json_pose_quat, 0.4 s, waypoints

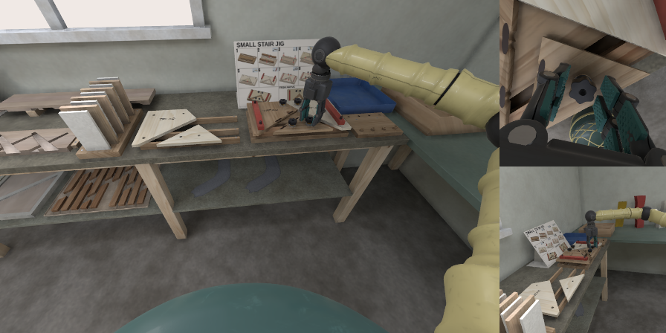R 818 -273 74, 0 -1 -100, -71 -70 0, 44. Base. Head -2 45. Camera 131 -4 494, 71 -3 -71, -4 -100 0
{"arm": {"position": [0.818, -0.273, 0.074], "rotation": [0.002, 0.923, -0.386, 0.002], "gripper": 0.044}, "base": [0.000, 0.000, 0.000], "head": [-0.041, 0.784]}

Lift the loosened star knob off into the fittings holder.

{"arm": {"rotation": [0.001, 0.685, -0.729, 0.001]}}
